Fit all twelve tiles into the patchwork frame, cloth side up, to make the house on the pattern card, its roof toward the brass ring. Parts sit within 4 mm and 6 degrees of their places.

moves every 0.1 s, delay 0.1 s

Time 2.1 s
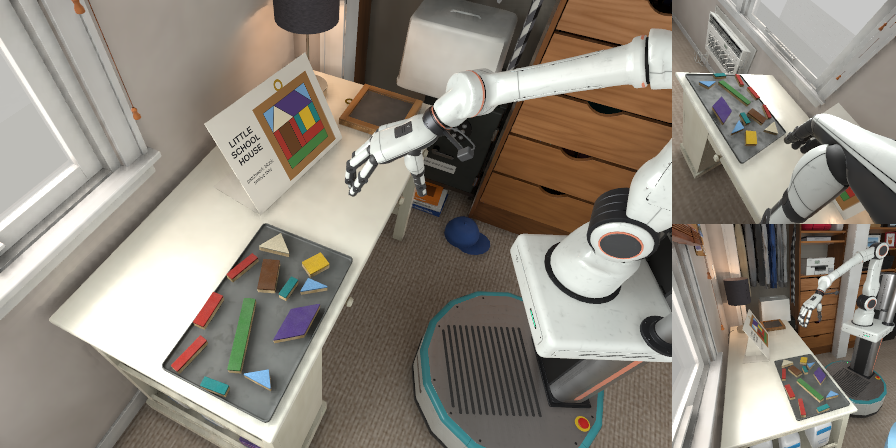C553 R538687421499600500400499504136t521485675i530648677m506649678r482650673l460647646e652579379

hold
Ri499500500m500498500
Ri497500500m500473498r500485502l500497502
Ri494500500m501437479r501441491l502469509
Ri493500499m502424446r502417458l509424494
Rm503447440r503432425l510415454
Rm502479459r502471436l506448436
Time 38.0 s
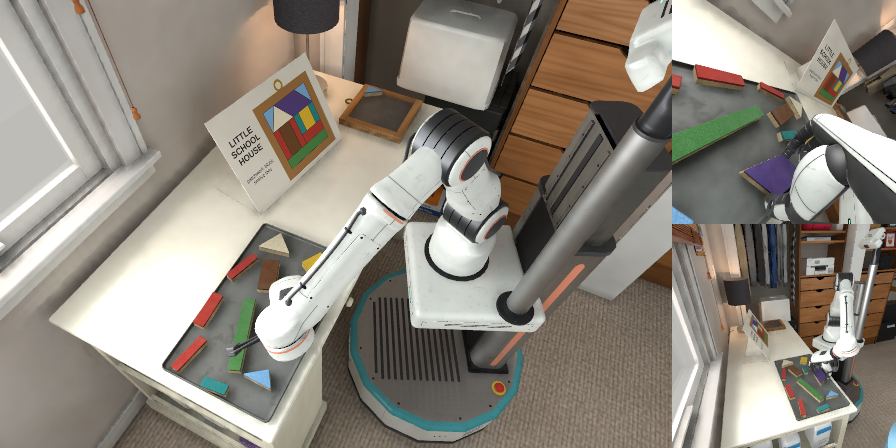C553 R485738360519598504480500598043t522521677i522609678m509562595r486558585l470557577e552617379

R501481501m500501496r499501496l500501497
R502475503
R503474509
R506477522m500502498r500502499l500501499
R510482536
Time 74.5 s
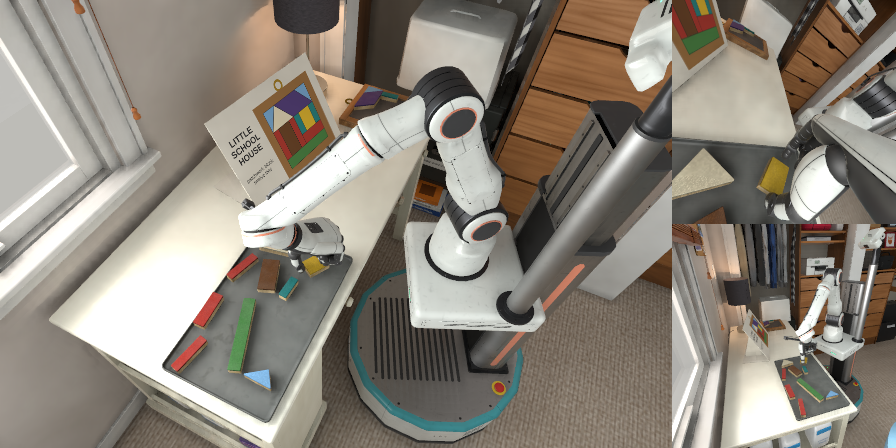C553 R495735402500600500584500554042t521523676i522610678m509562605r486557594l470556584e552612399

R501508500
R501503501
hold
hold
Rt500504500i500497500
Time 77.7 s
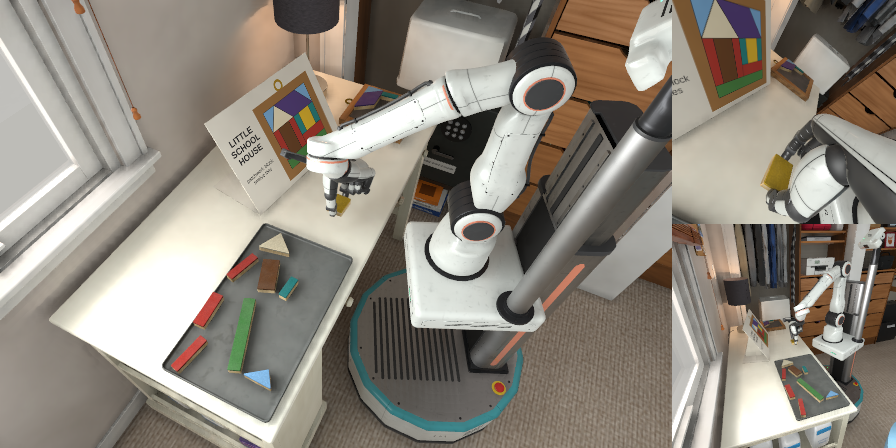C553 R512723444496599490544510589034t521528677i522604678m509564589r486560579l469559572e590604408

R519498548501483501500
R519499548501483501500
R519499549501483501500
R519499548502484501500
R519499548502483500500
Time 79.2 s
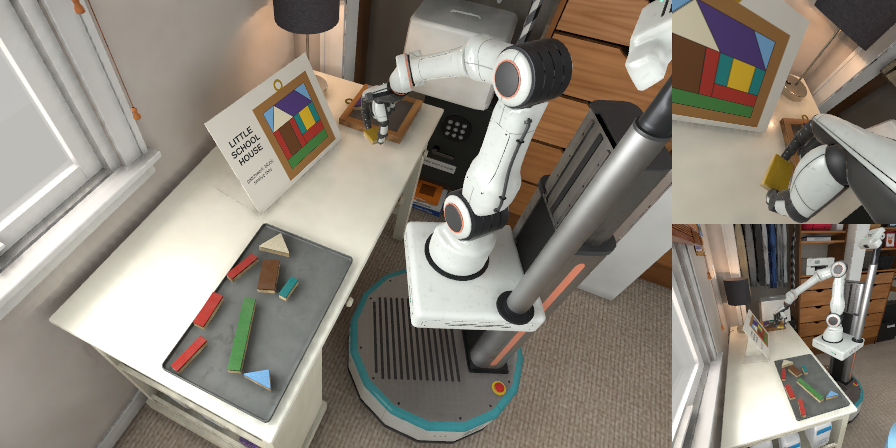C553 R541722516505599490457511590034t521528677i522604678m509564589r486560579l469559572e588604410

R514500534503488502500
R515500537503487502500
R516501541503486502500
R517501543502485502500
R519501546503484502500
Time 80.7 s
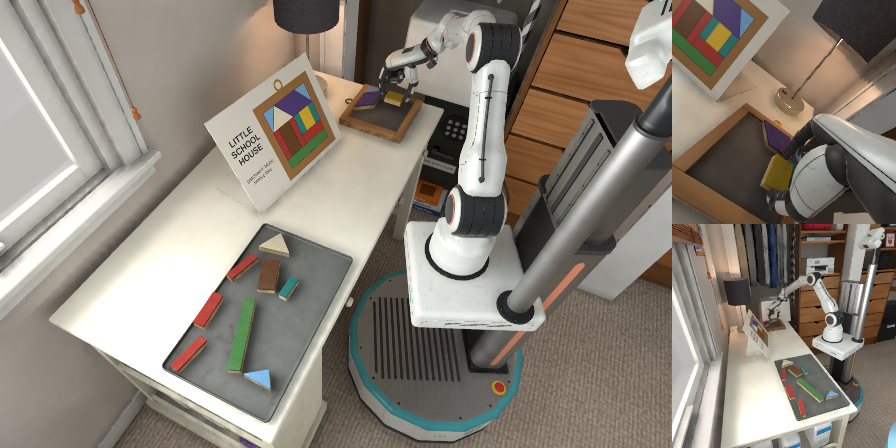C553 R562727570499600500410499544034t521528677i522604678m509564589r486560579l469559572e591624465

hold
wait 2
R499498499
hold
hold
R499500499
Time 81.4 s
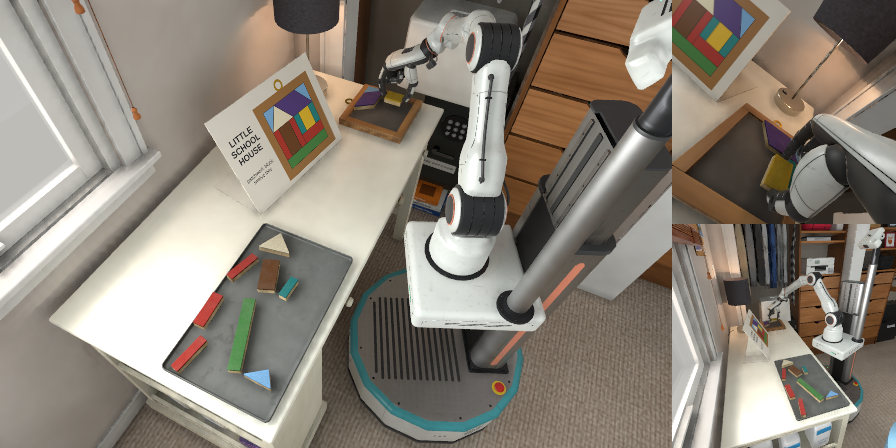C553 R562727569500600501410499544034t521528677i522604678m509564589r486560579l469559572e591624464

R499501498500500499500
R498503498
R499508499
R500512499t502511498i501491498r500501500
R500512499
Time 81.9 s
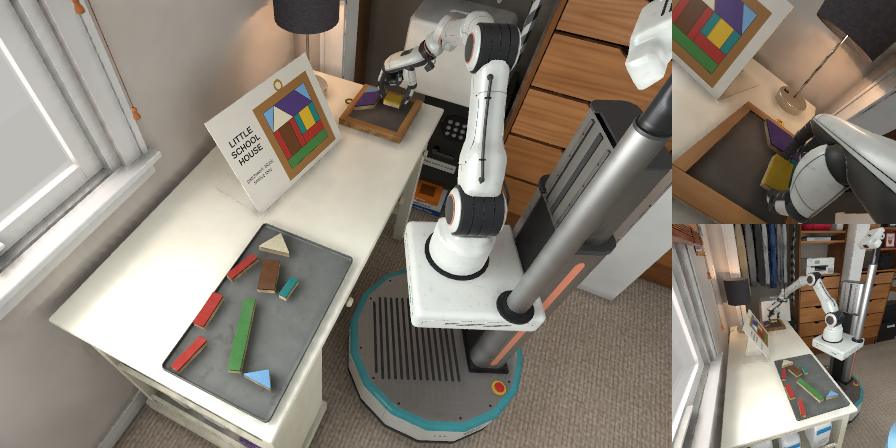C553 R562730569500600500410500544034t521529677i522604678m509564589r486560579l469559572e590624465

R500508499
R501504502
R502502504
R502500503
hold
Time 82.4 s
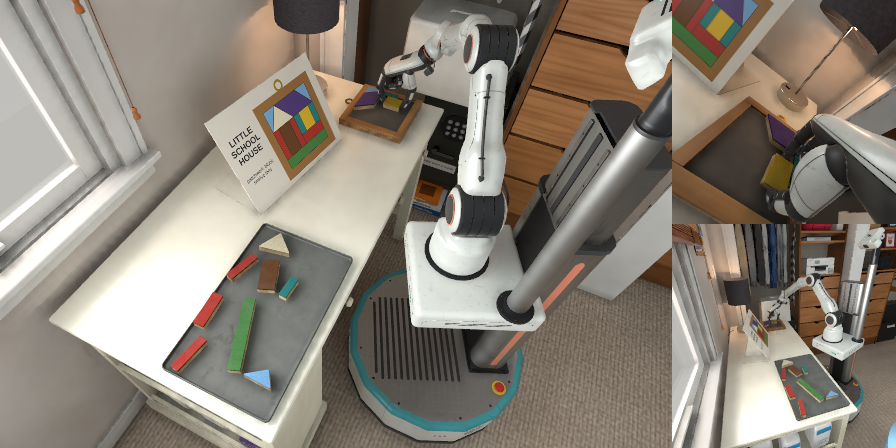C553 R562734570500600500410500544034t523529677i522605678m509564589r486561580l469559572e591626467

Rt500509499i501489499
R499499499
Rt500507499i501492499
Rt500503499i500498499
Rt501500500i500501500
Rt500499500i500502500
Rt500499500i500502500
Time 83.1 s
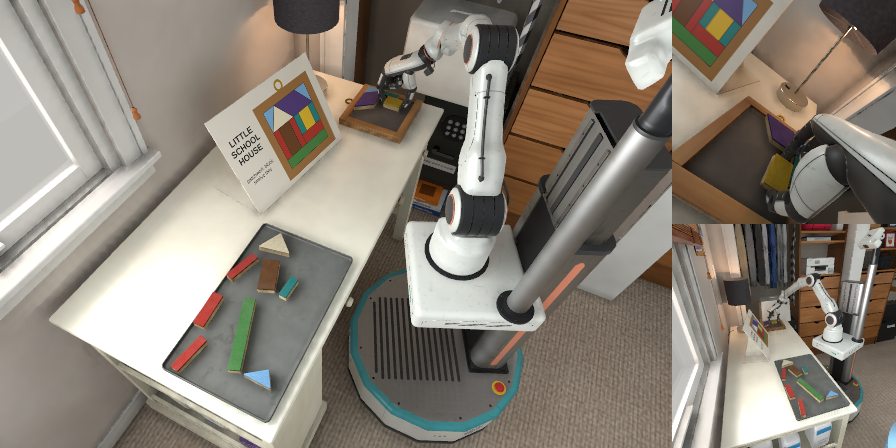C553 R562733571500600501410500544036t522528677i522606678m509564589r486561580l469559572e591626467

Rt500498500i500502500
Rt500497500i500503500
Rt500496500i500501500m500499503r500499502l500499502
Rt499497500i500501500m500498509l501498505
Rm500497511r500497508l502496506
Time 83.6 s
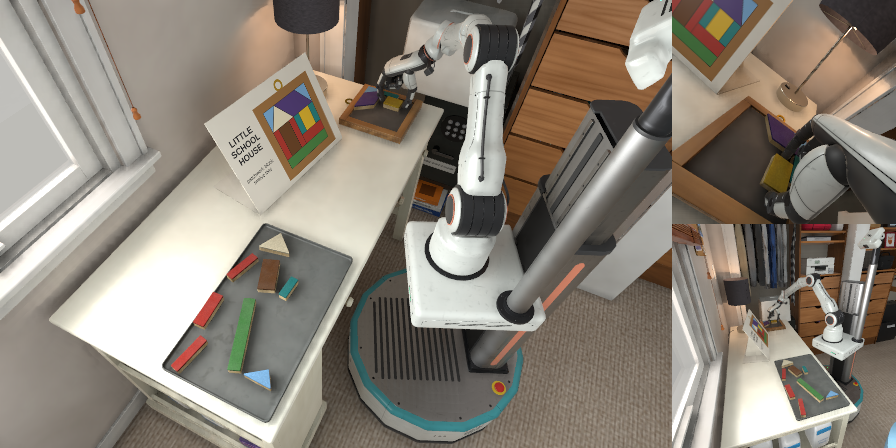C553 R562733571500600501410500544041t523524677i522609678m509563591r486560581l469559573e591626467

Rm500499510r500498506l501498507
Rm500500507
Rm500501505r500500503l500500505
R501497499502500506500r500500503l500500503
R503495498505500512500r500500503
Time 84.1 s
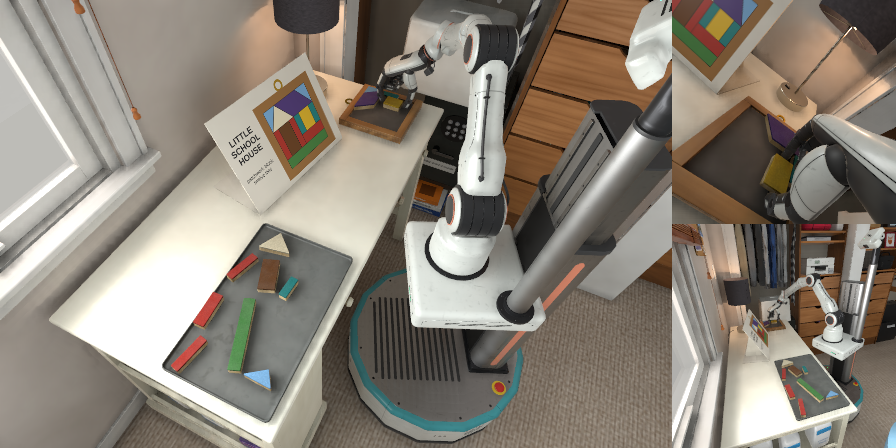C553 R562733571499600501410499544041t522523677i522609678m509562605r486558589l469556583e591626467

R505494497507501514500r500500503l501500501
R503495498506501513500r500500503
R496497502504500508500r500499502
R490499505
R486500506500500501500r500500501
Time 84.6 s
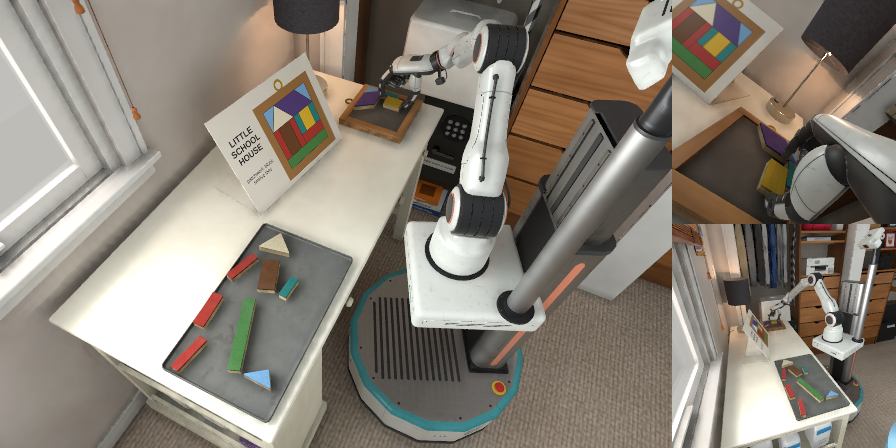C553 R561731571480597511413477543042t522523677i522609678m509562605r486557593l470556584e595625466

R487500505
R490499504
R494499502
hold
hold
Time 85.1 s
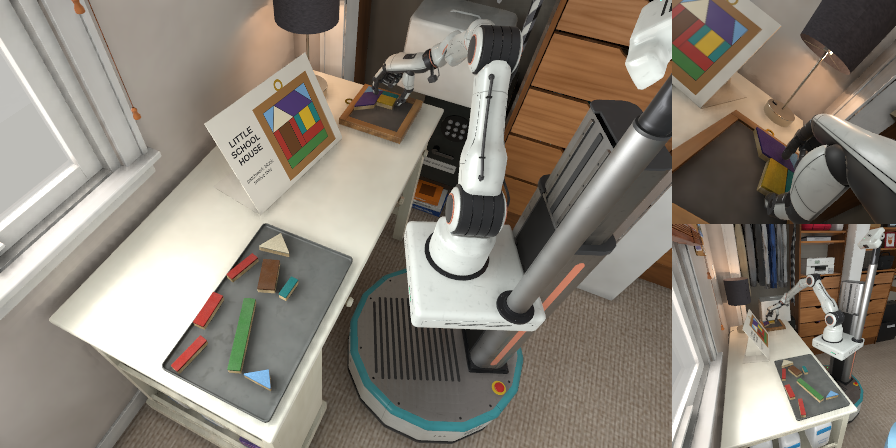C553 R556731574479597510413477543042t522523677i522609678m509562605r486557594l470556584e594627468

hold
R501493499
R503487498
R502482497
R499482494500501499500
R494486485499503498500
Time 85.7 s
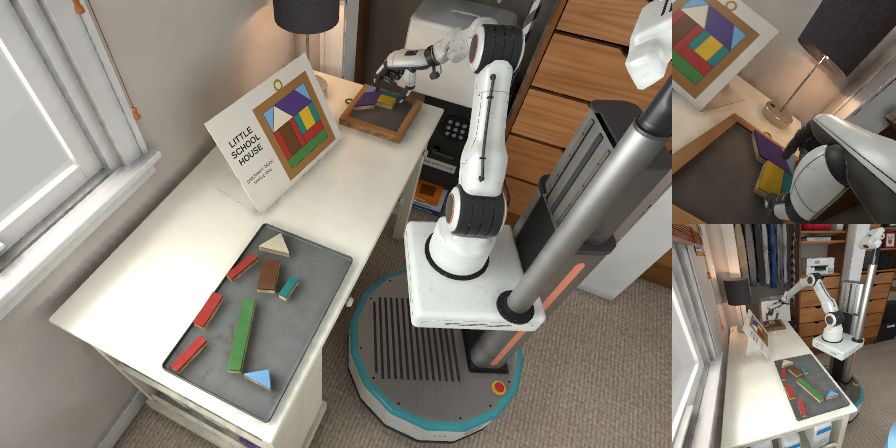C553 R557727573479597510413477543042t522523677i522609678m509562605r486557594l470556584e594625466

R490491475498504496500t500504500i500498500
R486495466497506495500t500510500i500492500
R483496458496507494500t500502500i500497500
R481496453496508493500t500505500i500496500m500500499r500500499l500500499
R481496452495509493500t500502500m500500501r499500500l500500501
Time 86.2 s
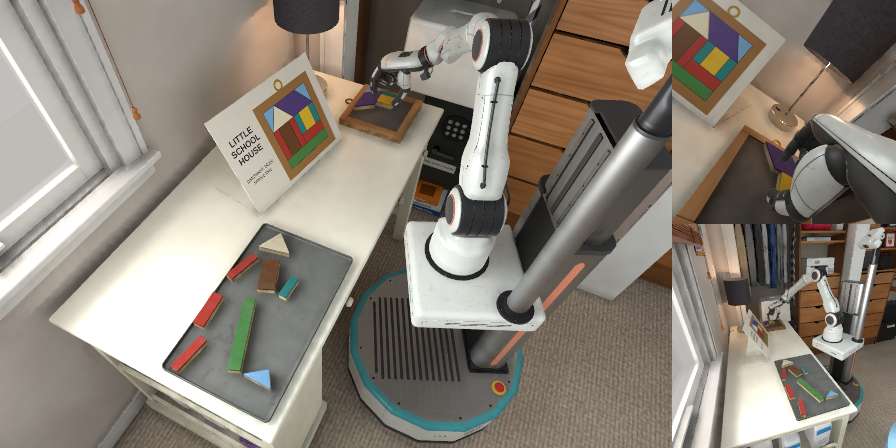C553 R552723558487599508416485552033t522529677i522604678m509562605r486557594l470556584e589615451

R481496450495508493500t500505500i500496500
R481496450495508493500t500505500i500496500m500500501l500500501
R481496450494509494500i500496500
R480496451494508494500i500498500m500500499
R481497451494508494500t500506499i500494499m500500497r500500497l501500498
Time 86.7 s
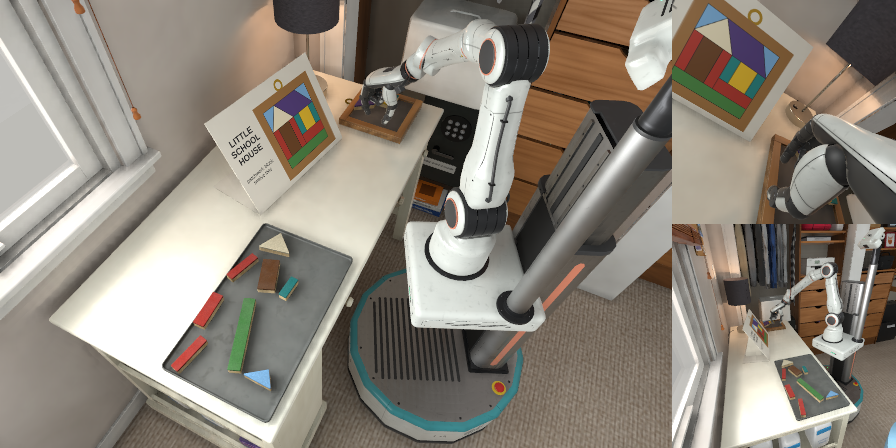C553 R542721531499600500426499567025t522534677i522600678m509562606r485557594l469556585e586605426

R481497451494508495500t500501500i499500500m499500500r501500500l501500500
R481497451495509496500t500504499i500497499m500500499r500500499l501500499
R481497450494509496500t500497500i500501500m500500502r500500501l500500501
R482498451494508496500r500500501
R482498452494508496500i499501501
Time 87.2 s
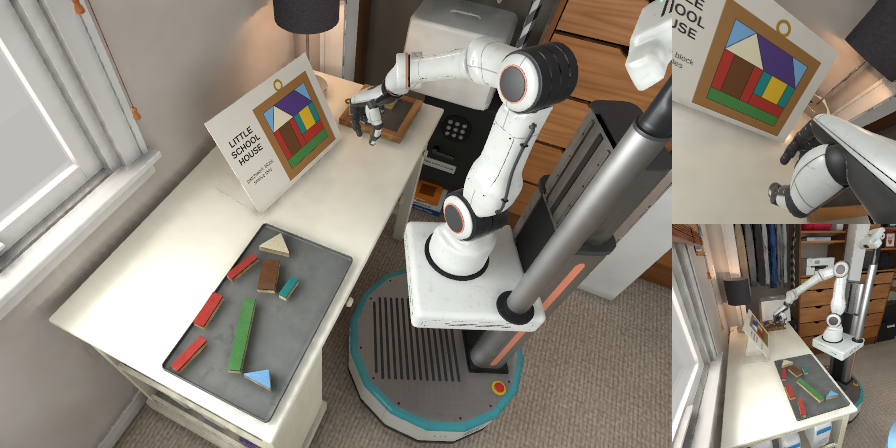C553 R532720504507599491439511579020t522538676i522597677m509562604r486557593l470556584e590604405

R482498451495509497500
R482499451495509497500
R482499450495509498500
R482499450495509498500
R482499450495509498500
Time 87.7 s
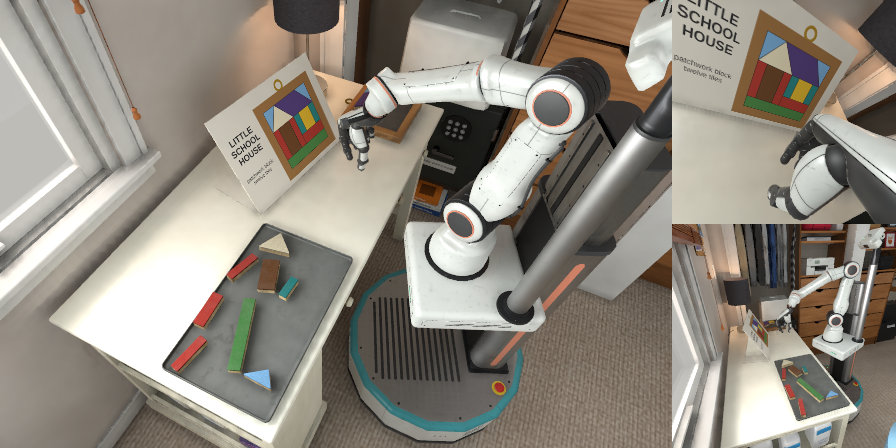C553 R522719477509598483454520587024t522535676i521599678m509561605r486557594l470556585e601605396

R482500450495509499500
R482500450496509499500
R483500451496509499500
R482501450497509499500
R482501449497509499500
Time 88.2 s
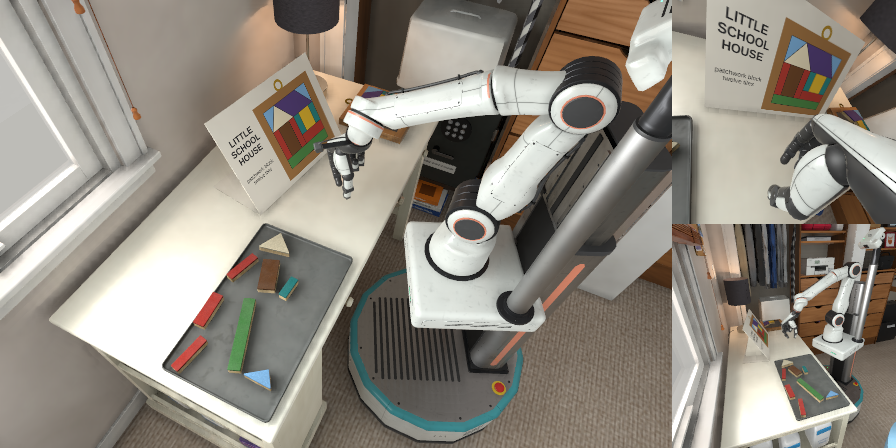C553 R512719450507597477470524593024t522535676i521599678m509561605r486557594l470556585e609606400

R483501449497508500500
R482501449498509500500
R483501449498509499500
R483502450498509499500
R483502449499509500500
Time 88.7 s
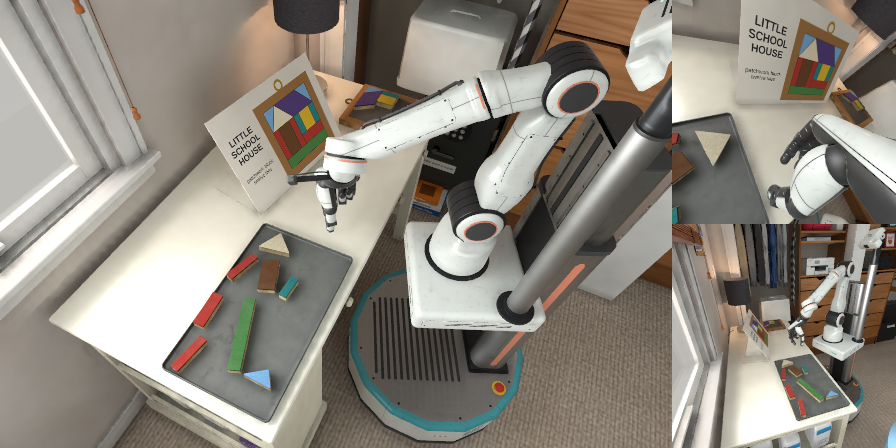C553 R502719422502597476487524596024t522535676i521599678m509561605r486557594l470556585e603605408

R482502448500509500500
R482502448500509499500
R482503449500509499500
R483503449501509499500
R483503449501509499500
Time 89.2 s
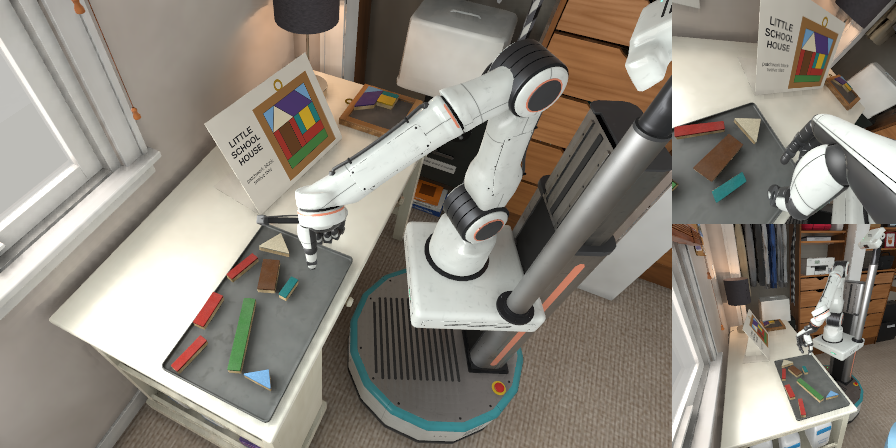C553 R492720394497598480504520598024t522535676i521599678m509561605r486557594l470556585e583604406

R483503449501509499500
R482503448502509499500
R482503449503509499500
R482503448503509499500
R483504448503509499500
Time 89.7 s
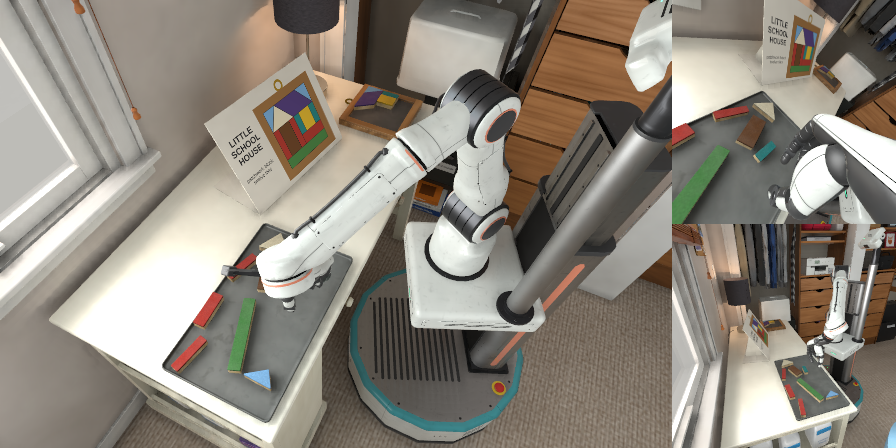C553 R482722367495599488521512597024t522535676i521599678m509561605r486557594l470556585e562610390

R483504449503509498500
R482506449503509498500
R483507453502508498500
R490505470500505499500
hold
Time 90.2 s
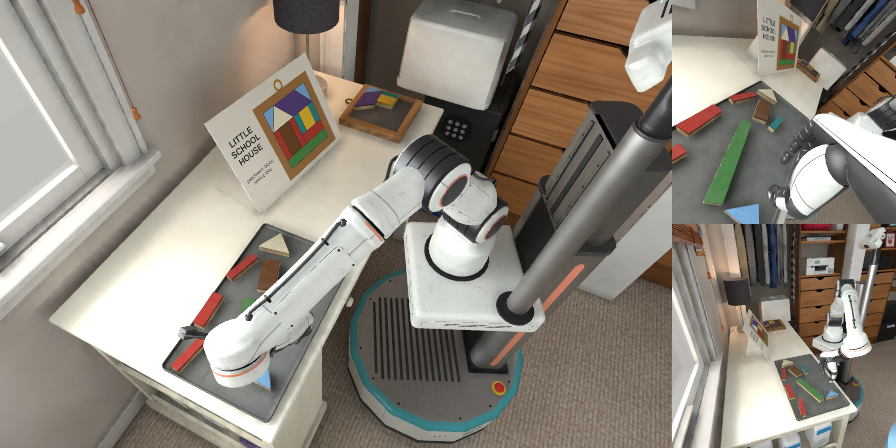C553 R473724340497600498538503592024t522535676i521599678m509561605r486557594l470556585e543627370

hold
hold
R501500500
hold
hold
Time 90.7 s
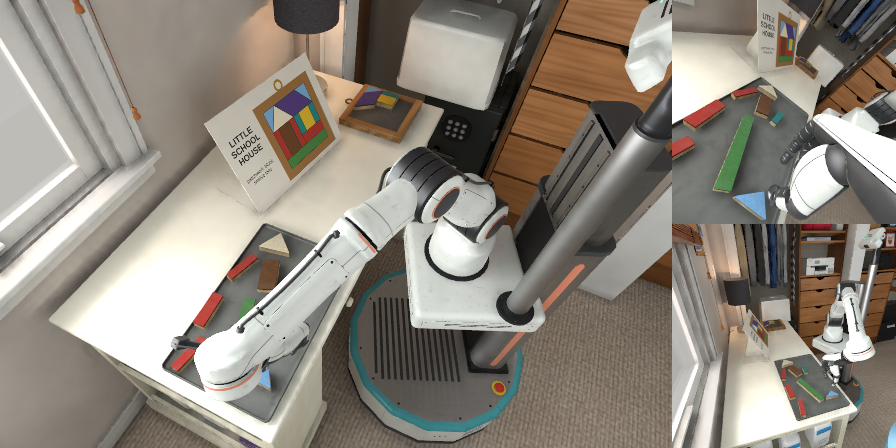C553 R472724337497600497539504592024t522535676i521598678m509561605r486557594l470556585e542628368

R501499502500500500500
hold
hold
hold
R496505485502503499500
R491512472503505499500
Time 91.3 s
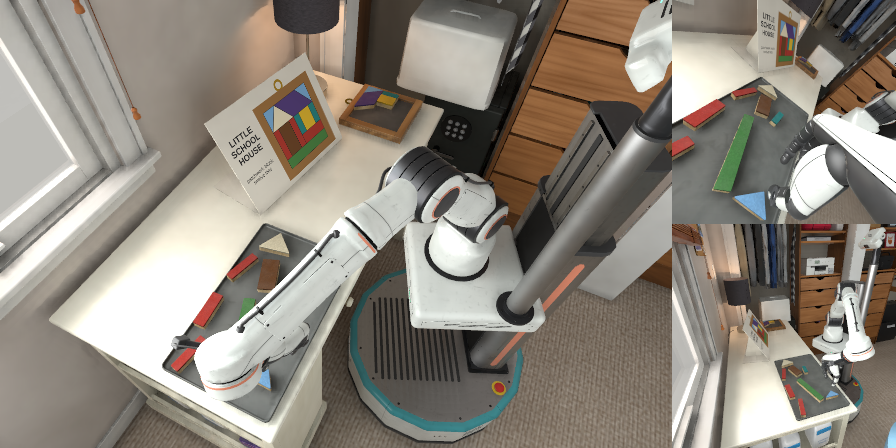C553 R472724337497600497540504592024t522535676i521598678m509561605r486557594l470556585e542628369

R492517475503504499500
R496515487
R499508495499501500500
hold
hold
